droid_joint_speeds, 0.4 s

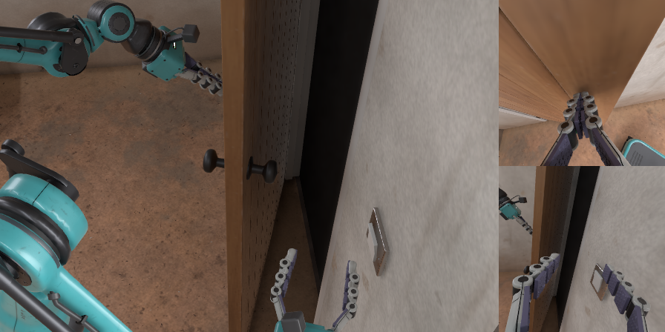R joints 77 14 140 85 102 88, 348 -458 1358, 90 42 -8, 42 -91 2, 78. L joints -14 13 124 27 53 139, 595 -58 1269, 50 -50 -71, -71 -71 0, 0. Torso joints 340. Camera -114 -678 2261, 48 37 -80, 62 -78 1

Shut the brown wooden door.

[-0.16, -0.37, -0.12, -0.35, -0.51, 0.09, 0.90, -0.23, 0.30, -0.12, -0.17, -0.10, 0.27, 1.00, 0.000]
